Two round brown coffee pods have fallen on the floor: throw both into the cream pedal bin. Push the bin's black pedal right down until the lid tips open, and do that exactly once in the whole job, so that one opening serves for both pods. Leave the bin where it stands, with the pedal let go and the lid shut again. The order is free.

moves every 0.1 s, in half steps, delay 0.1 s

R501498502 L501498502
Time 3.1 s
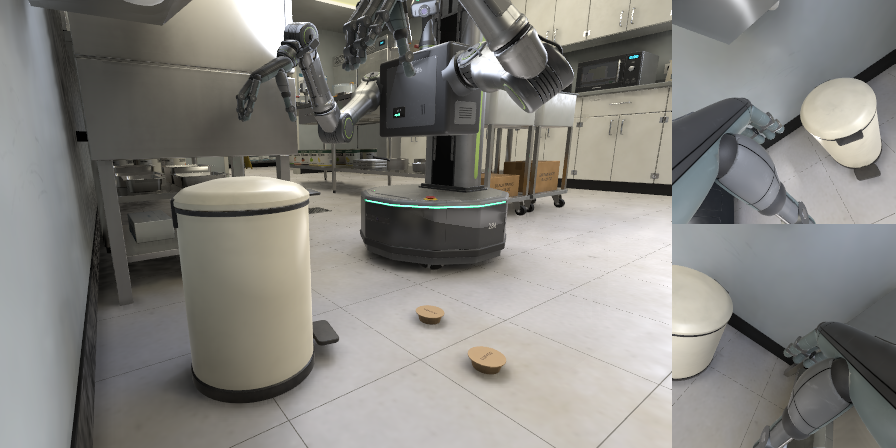C512 R450478503500600500416500446114t518487647i525624648m505625649r485625645l467623622e495483573 L515465420500600500584500554114t518513647i525376648m505376649r485375645l467377622e599467447

R501502502 L501502502
R501512502e500514500 L501512502e498518501
R501530502e498532501 L501528502e497534502
R499546503e500548500 L499544503e497552502
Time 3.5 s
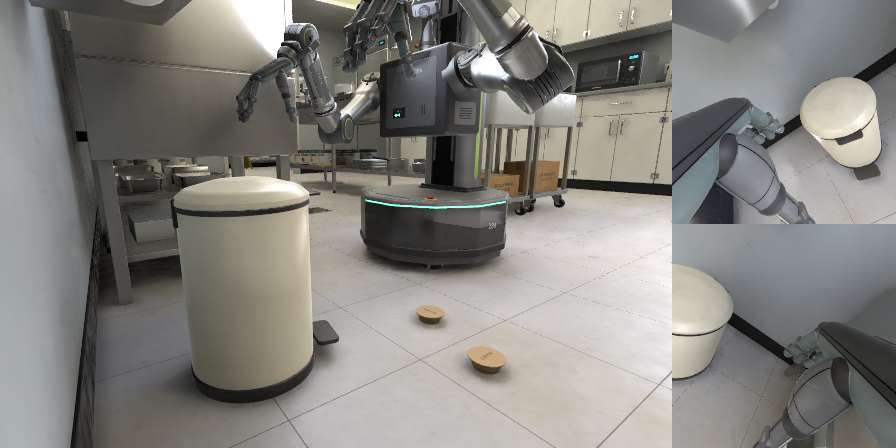C512 R450480503500600500416500446114t518487647i525624648m505625649r485625645l467623622e495486573 L515468420500600500584500554114t518513647i525376648m505376649r485375645l467377622e599469447

R499560503e504558502 L499558503e499560503
R501556502e504556502 L501554502e499558503
R501554502e503554501 L501554502e501558502
R500548500e500550500 L501548502e498554501
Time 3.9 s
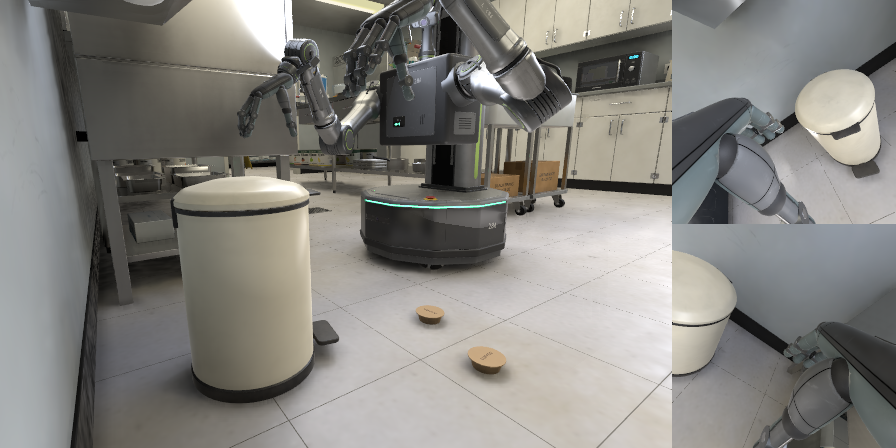C512 R450491503500600500416500446114t518487647i525624648m505625649r485625645l467623622e496496573 L515478420500600500584500554114t518513647i525376648m505376649r485375645l467377622e599479447

R500546500e498548501 L501546502e498554501
R501546502e498550501 L500546500e497554502
R501546502e497550499 L500546500e496554500
R501550502e500554500 L501550502e497556502
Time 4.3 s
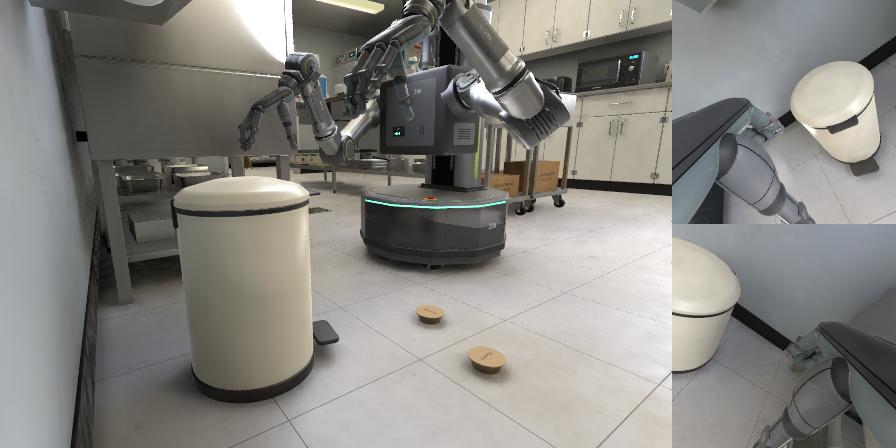C512 R450500503500600500416500446114t518487647i525624648m505625649r485625645l467623622e495505573 L515487420500600500584500554114t518513647i525376648m505376649r485375645l467377622e599488447

R500548500e498552501 L499548503e497554502
R501540502e496544500 L501538502e496548500
R499524503e495530499 L501522502e495534499
R499508503 L501506502
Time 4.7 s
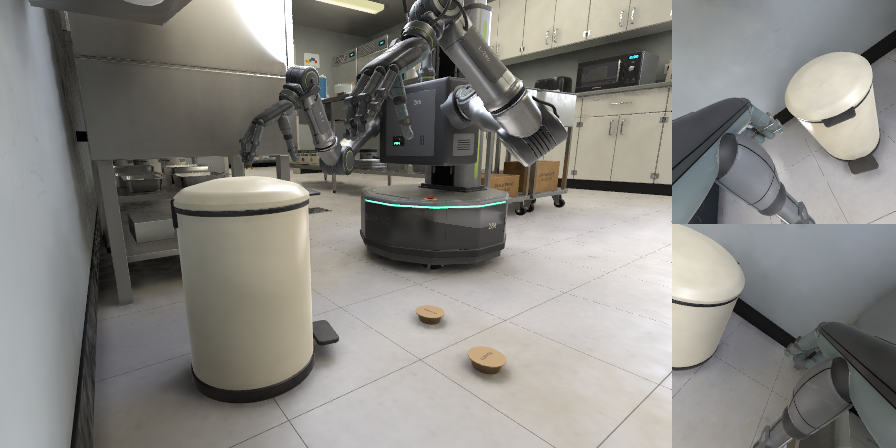C512 R450507503500600500416500446114t518487647i525624648m505625649r485625645l467623622e495511573 L515494420500600500584500554114t518513647i525376648m505376649r485375645l467377622e599495447

hold
hold
hold
hold
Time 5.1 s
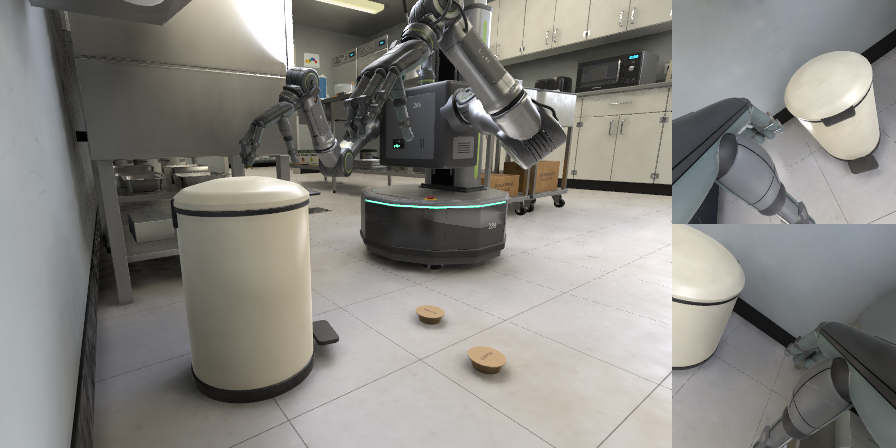C512 R450508503500600500416500446114t518487647i525624648m505625649r485625645l467623622e495513573 L515495420500600500584500554114t518513647i525376648m505376649r485375645l467377622e598496447

hold
Lt508496502i500496499m500499500
Lt544469501i502482492m500489498r500495499l500499500
Lt568433484i504466480m500473495r498486495l497495497
Lt557405460i506461472m500459486r496466483l492488492
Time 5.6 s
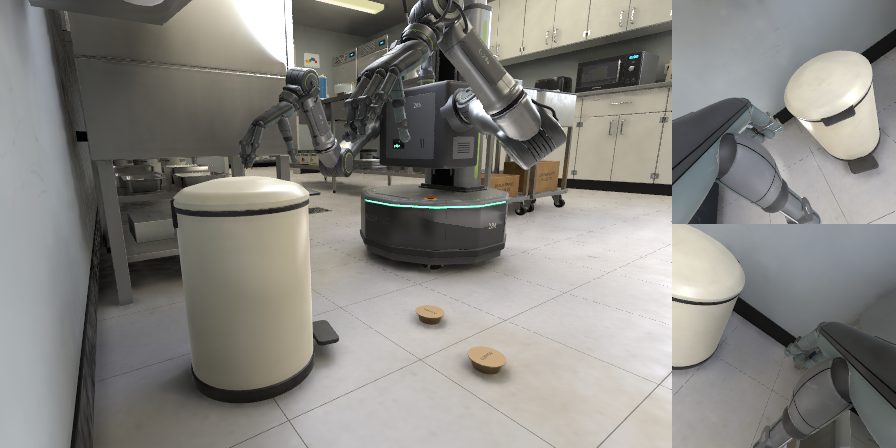C512 R450508503500600500416500446114t518487647i525624648m505625649r485625645l467623622e495513573 L515495420500600500584500554111t549495649i526364644m505368648r485371644l467377622e598496447

Lt510400445i505473477m500458476r495462476l488481484
Lt478429457m501478485r497478485l489481481
Lt477467481m501488489r498489489l494492492
Lt489492496i499500499m500497497r499494493l498497496
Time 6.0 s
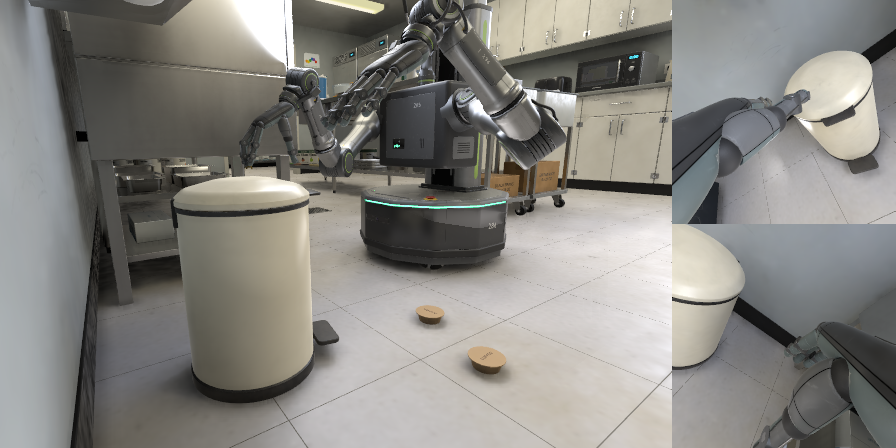C512 R450508503500600500416500446114t518487647i525624648m505625649r485625645l467623622e495513573 L515495420500600500584500554037t576382592i532333620m505323627r480334622l454358607e598496447

Lt498510508i491526521m499528518r500508506l500502501
Lt492526515i488566532m499587521r503563525l503529516
Lt480542513i491593522m501617479r507610499l512574508
Lt465550500i497572506m503588444r508601450l518588472
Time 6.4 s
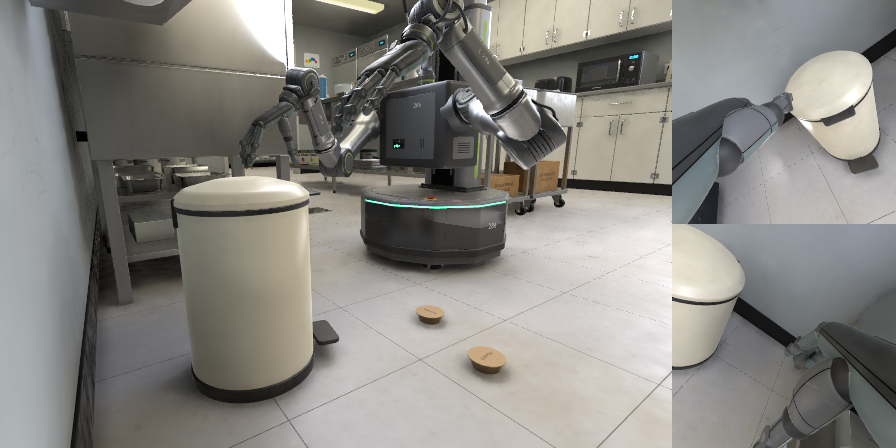C512 R450508503500600500416500446114t518487647i525624648m505625649r485625645l467623622e495513573 L515495420500600500584500554009t567390600i522366644m504361647r480352634l455366614e598496447

Lt468541492i501532497m502536447r505552439l513558448
Li500505499l509518459
Lt491510497i501505499l503501483
Lt497502498m500500498r500500497
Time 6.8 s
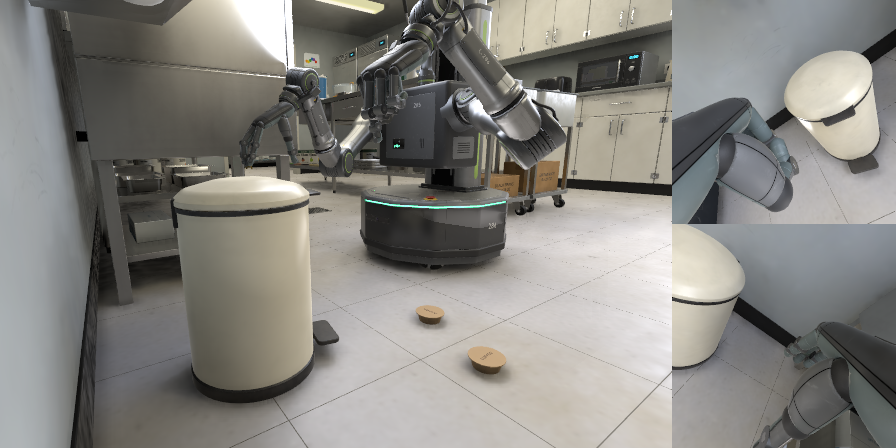C512 R450508503500600500416500446114t518487647i525624648m505625649r485625645l467623622e495513573 L515495420500600500584500554000t529445599i520437650m507449589r488452581l473454574e598496447

L496510505498502501500t497502497i500503499
L490530506496502505500i500502499
L483558510496504509500
L476580514494506513500
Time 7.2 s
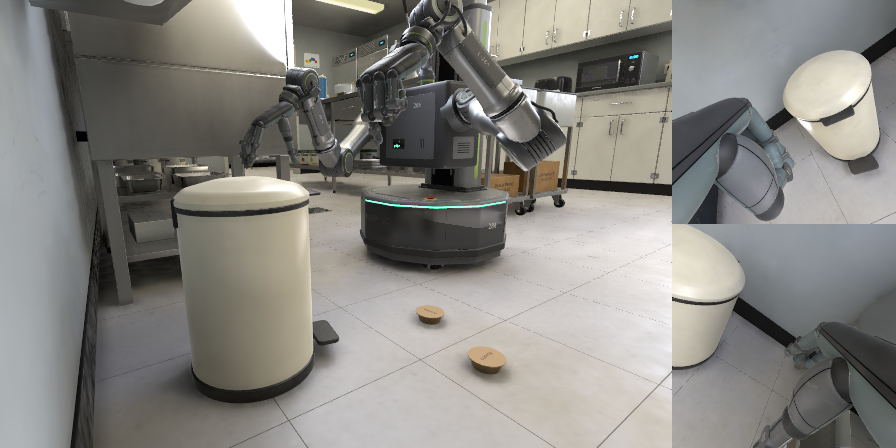C512 R450508503500600500416500446114t518487647i525624648m505625649r485625645l467623622e495513573 L514498420499600499585502553000t526447595i520442648m507448588r488452579l474454572e600500448

L472598519493508516500i500502500
L468608521491510517500i500503499
L467614522491510520500i500501500
L467616522491510520500i500499501
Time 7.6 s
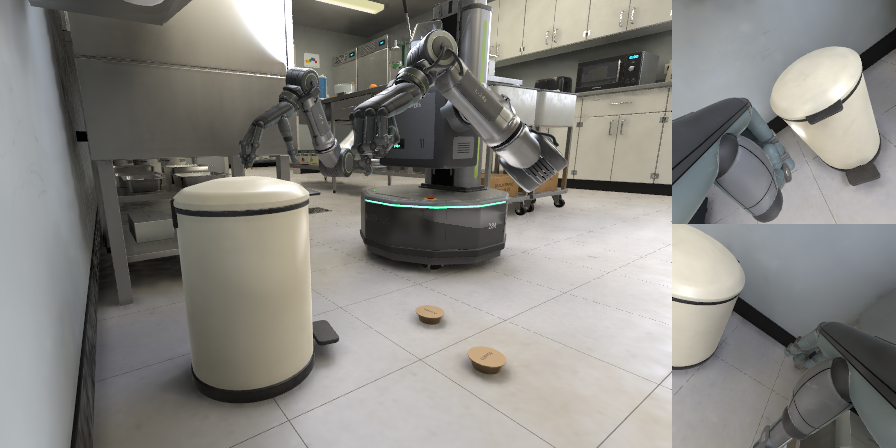C512 R450508503500600500416500446114t518487647i525624648m505625649r485625645l467623622e495513573 L509513423491599496586510550000t525447595i521444648m507448588r488452579l474454572e603512452

L467616522491508520500
L467616522491508520500
L467618522491508520500
L467618522491508520500
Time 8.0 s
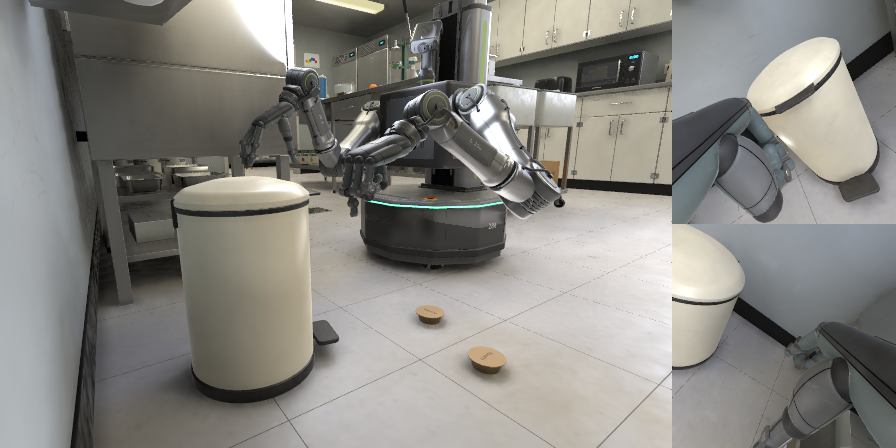C512 R450508503500600500416500446114t518487647i525624648m505625649r485625645l467623622e495513573 L503534426479597491587522544000t525447595i521444648m507448588r488452579l474454572e607529461

L467620522491508520500
L467618522490506518500
L467620520490506518500
L467618520491506517500
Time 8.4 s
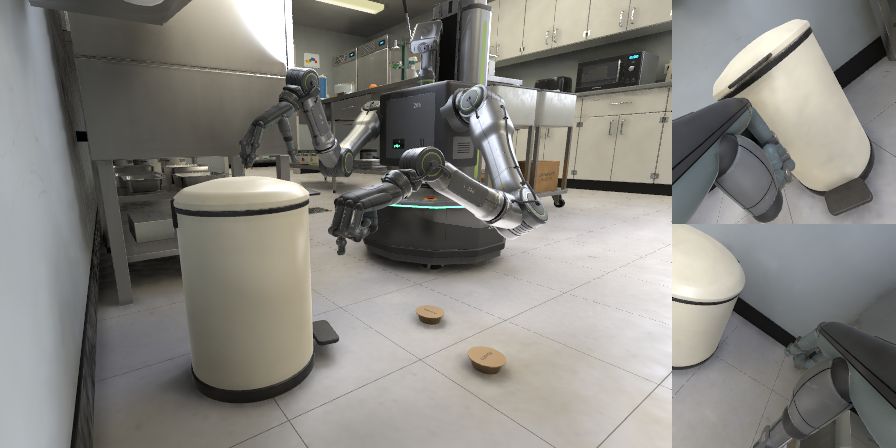C512 R450508503500600500416500446114t518487647i525624648m505625649r485625645l467623622e495513573 L495558430467593487586536537000t525447595i521444648m507448588r488452579l474454572e608548477

L470618516491504517500
L469614514492504514500
L472606508495502510500
L473590502
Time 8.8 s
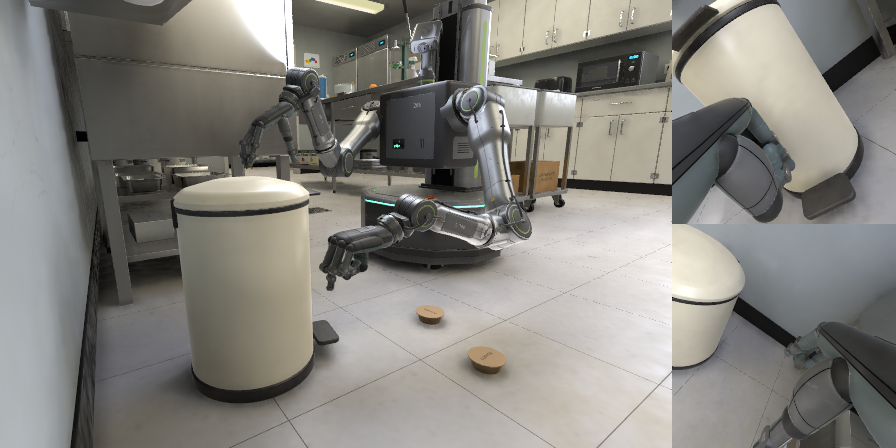C512 R450508503500600500416500446114t518487647i525624648m505625649r485625645l467623622e495513573 L489578432458589484583545533000t525447595i521444648m507448588r488452579l474454572e606558489

L480570498498500504500
L485552498
L491532496
hold
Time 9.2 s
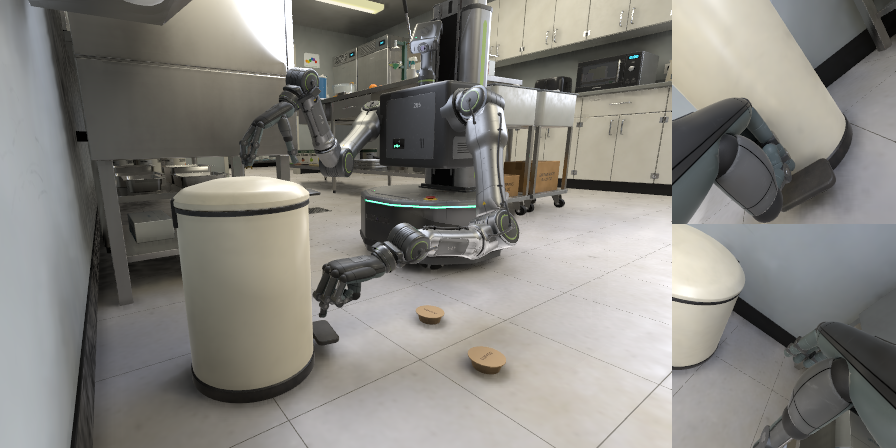C512 R450508503500600500416500446114t518487647i525624648m505625649r485625645l467623622e495513573 L486591432456588483582547532000t525447595i521444648m507448588r488452579l474454572e602560493

hold
hold
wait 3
L501494502
hold
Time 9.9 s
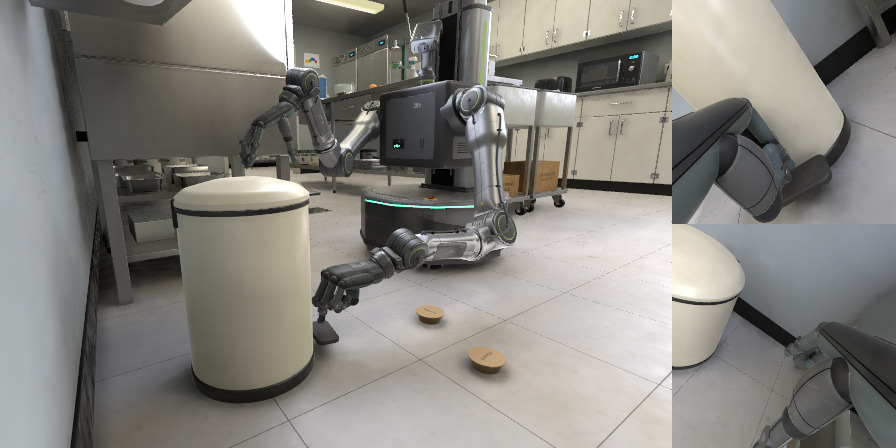C512 R450508503500600500416500446114t518487647i525624648m505625649r485625645l467623622e495513573 L485592432456588483582547532000t525447595i521444648m507448588r488452579l474454572e602560493

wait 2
L500498500
L502502499
L502506499
L500510500
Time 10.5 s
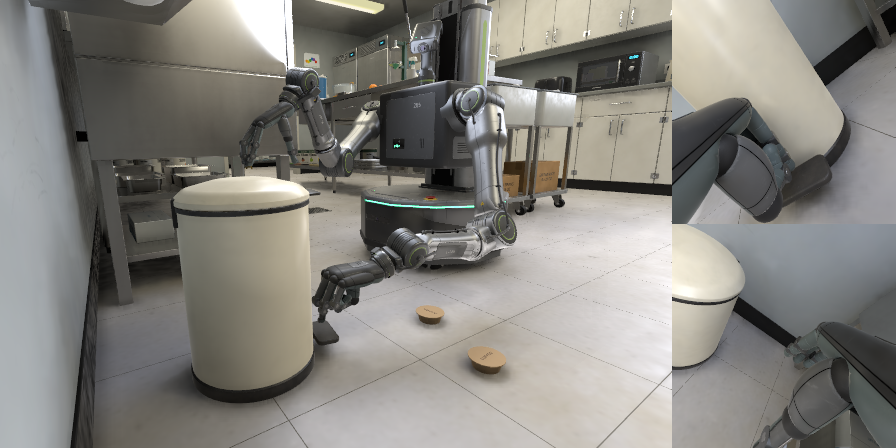C512 R450508503500600500416500446114t518487647i525624648m505625649r485625645l467623622e495513573 L485592432456588483582547532000t525447595i521444648m507448588r488452579l474454572e602560493

L500512500
L500512500
L500510500
L500510500
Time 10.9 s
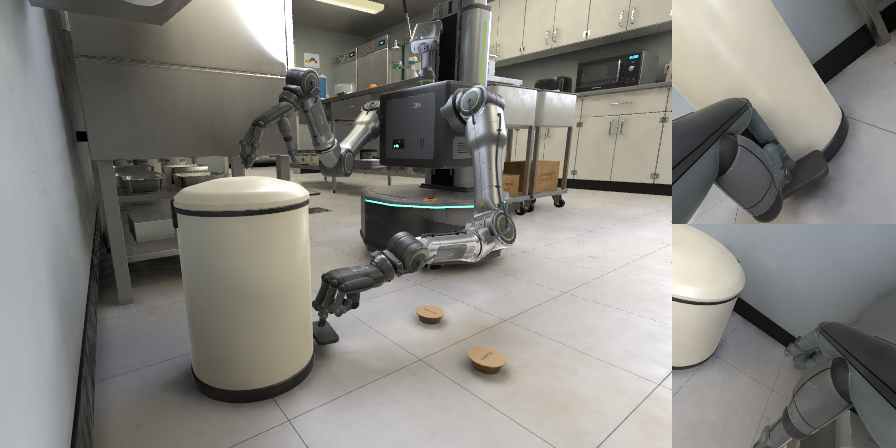C512 R450508503500600500416500446114t518487647i525624648m505625649r485625645l467623622e495513573 L486595432456588483582547532000t525447595i521444648m507448588r488452579l474454572e601560494

L501510502
L501510502
L501512502
L500514500
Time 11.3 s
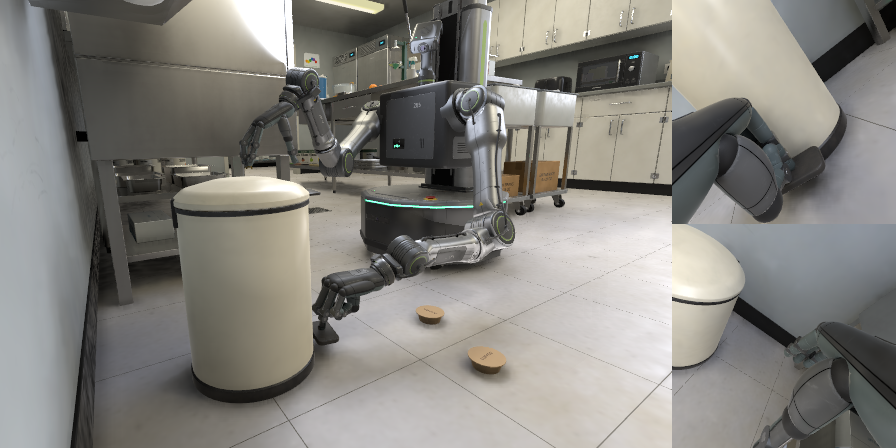C512 R450508503500600500416500446114t518487647i525624648m505625649r485625645l467623622e495513573 L485597432456588483582547532000t525447595i521444648m507448588r488452579l474454572e601560494

L500498500
Li499498501
hold
Li499498501
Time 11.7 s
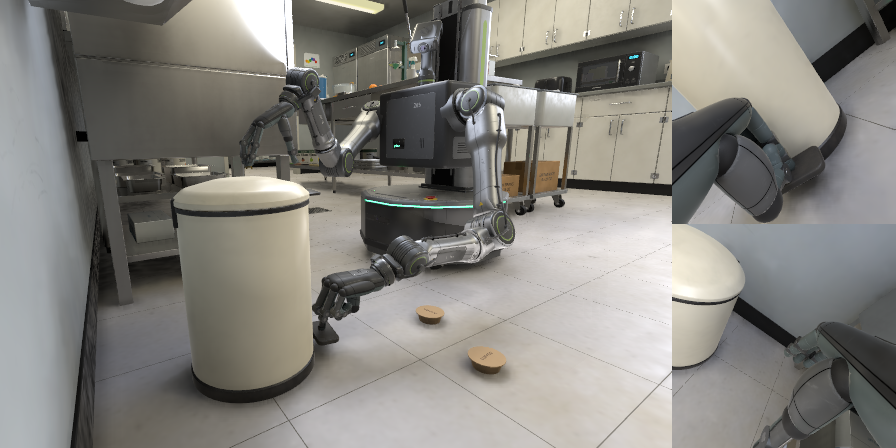C512 R450508503500600500416500446114t518487647i525624648m505625649r485625645l467623622e495513573 L485597432456588483582547532000t525447595i521444648m507448588r488452579l474454572e601560494

hold
hold
L501546502
L501588502
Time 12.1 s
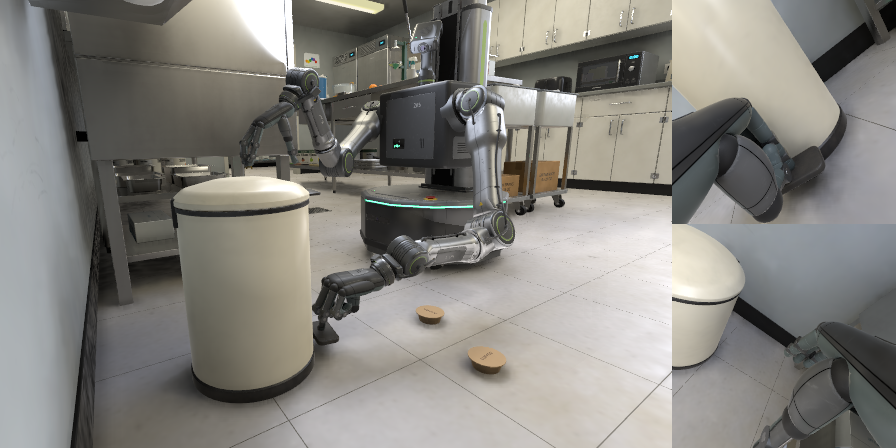C512 R450508503500600500416500446114t518487647i525624648m505625649r485625645l467623622e495513573 L485597432456588483582547532000t525447595i520443648m507448588r488452579l474454572e601560494

L504610502
L507610503
L507566503
R500502500 L500504500500500500500i499497501
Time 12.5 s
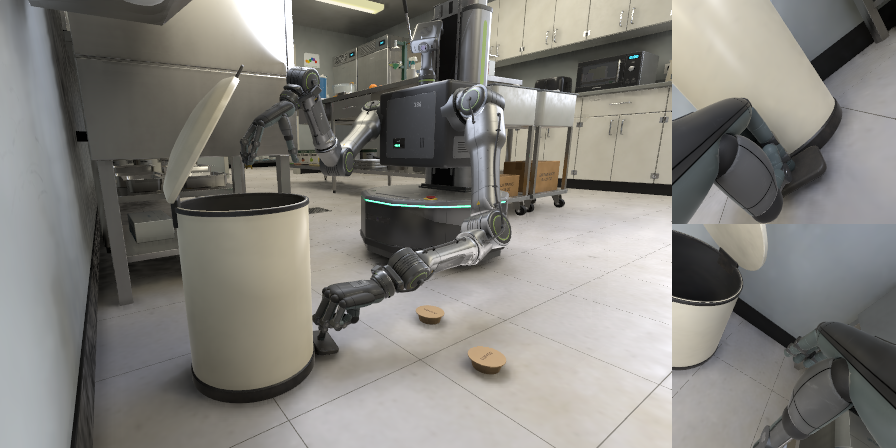C512 R450508503500600500416500446114t518487647i525624648m505625649r485625645l467623622e495513573 L485604432453587482581550531000t525448595i520443648m507448588r488452579l474454571e599561496

R500500500 Li499495502
Li499496501
L497504499
Li499498500
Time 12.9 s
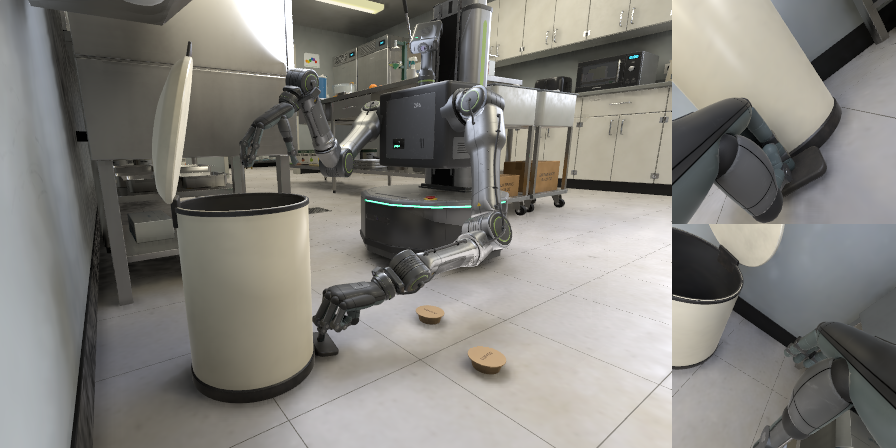C512 R449508503500600500416500446114t518487647i525624648m505625649r485625645l467623622e495513573 L485603432453586482580550531000t525447595i521444648m507448588r488452579l474454572e600561495

Li499497501
L499504503
R499498503 L501502502
L501500502i499497501
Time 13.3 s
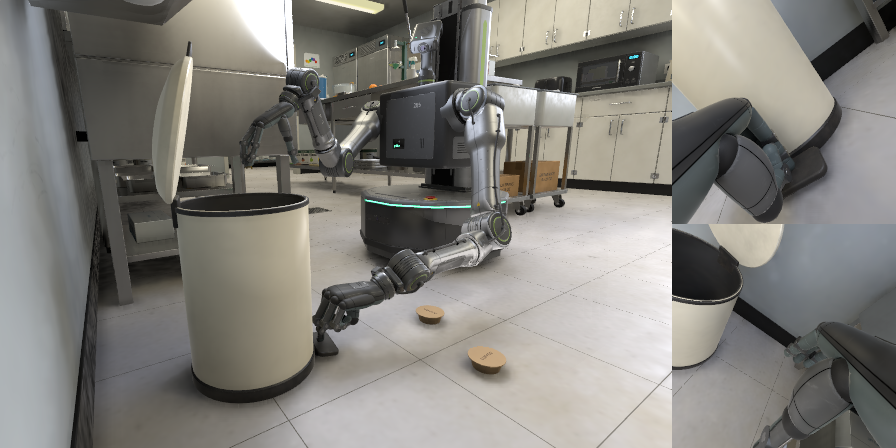C512 R450508503500600500416500446114t518487647i525624648m505625649r485625645l467623622e495513573 L485603431453586482581550531000t525447595i521443648m507448588r488452579l474454572e599561495

L501498502
R500498500 L501488502
L498468501i499498501
L497440499i500501500
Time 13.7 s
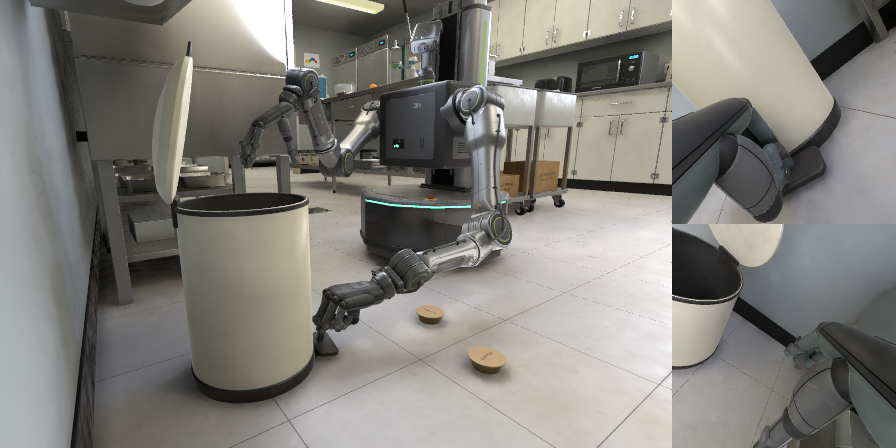C512 R449508503500600500416500446114t518487647i525624648m505625649r485625645l467623622e495513573 L485603432453587482581550532000t525447595i520441649m507448588r488452579l474454571e600561495

L503414501i500502499
L516400507503504498500i500499500
L544400518512510493500i500501500
L571418532518516487500i500502499
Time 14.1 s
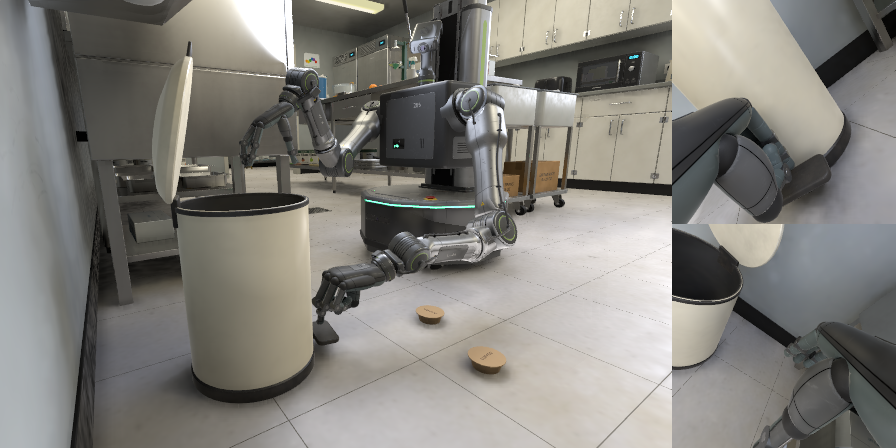C512 R449508503500600500416500446114t518487647i525624648m505625649r485625645l467623622e495513573 L486588432454587484581549531000t525447595i520441649m507448588r488452579l474454571e605559491

L596450543525522483500i500503499
L607482550528526481500i500501500
L612504551531528481500i500502500
L614516553531530481500i500500501
